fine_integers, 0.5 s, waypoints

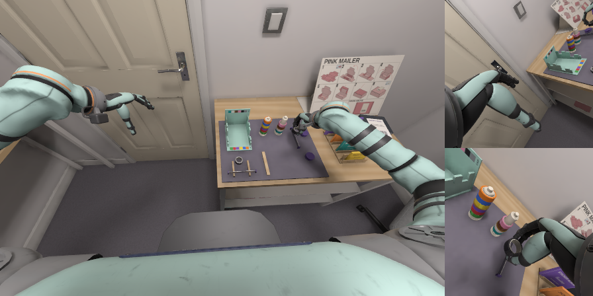R 496 -365 921, -1 1 -100, 100 -9 -1, 30, tips 13 18 104, 20 61 105, 5 61 105. L 424 220 1098, 3 -19 -98, -93 36 -10, 81, tips 13 10 103, 18 -89 104, 3 -90 105. Base. Camera 93 -5 1433, 53 -3 -84, -6 -100 0
49603,-36522,92080,-23157,-21075,59,3033,1285,1777,10429,2015,6056,10531,513,6084,10533,42419,21970,109837,17131,-25198,2671,8060,1278,1034,10331,1779,-8903,10426,345,-8952,10525,0,0,0

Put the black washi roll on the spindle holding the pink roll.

55810,-36046,95122,-23196,-21092,4,1536,1386,2849,10250,1965,5558,10448,465,5490,10427,42419,21975,109809,17124,-25194,2676,8060,1278,1034,10331,1779,-8903,10426,345,-8952,10525,-8,-10,1
